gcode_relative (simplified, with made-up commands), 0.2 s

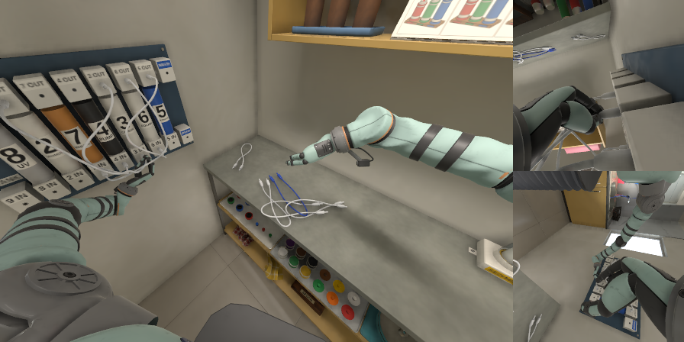R 500 58 1194, 46 59 -66, -78 62 0, 27, tips 13 12 104, 13 67 105, 5 37 62. L 445 640 1092, 58 21 79, -66 68 31, 0, tips 8 -43 100, 18 -47 106, 4 -46 106. Base. Head 20 40. Camera 88 29 1501, 70 26 -66, 34 -94 -1

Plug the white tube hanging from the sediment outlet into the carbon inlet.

T1 G91 G1 X0.1 Y0.8 Z-0.1 A0.0 B0.0 C0.0 S27.4
T2 G91 G1 X-0.3 Y-0.7 Z0.0 A-0.2 B0.0 C0.0 S0.0
T2 M100 (thumb) -2.6 10.6 13.7
T2 M100 (index) 1.3 -11.1 10.7
T2 M100 (middle) -0.5 -8.2 4.9
